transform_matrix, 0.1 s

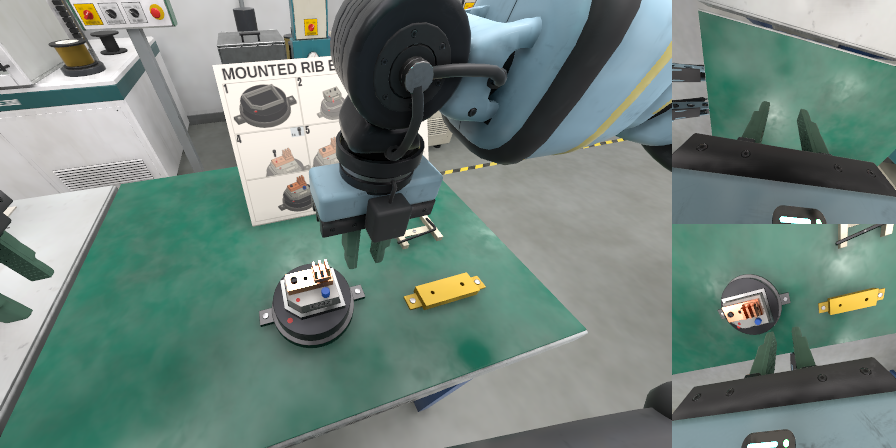R 397 -74 145, 1 0 -100, 13 -99 0, 23. L 400 298 151, 0 -1 -100, 99 14 0, 40. Base. Head -8 46. Camera 215 -12 395, 69 -10 -72, -15 -99 0
right matrix: 0.991 0.134 0.007 0.397 0.134 -0.991 0.000 -0.074 0.007 0.001 -1.000 0.145; gripper: 0.023
left matrix: -0.136 0.991 0.001 0.400 0.991 0.136 -0.010 0.298 -0.010 0.000 -1.000 0.151; gripper: 0.040
base: 0.000 0.000 0.000
head: -0.148 0.805

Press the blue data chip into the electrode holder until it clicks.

right matrix: 0.991 0.134 0.007 0.400 0.134 -0.991 0.008 -0.111 0.008 -0.007 -1.000 0.150
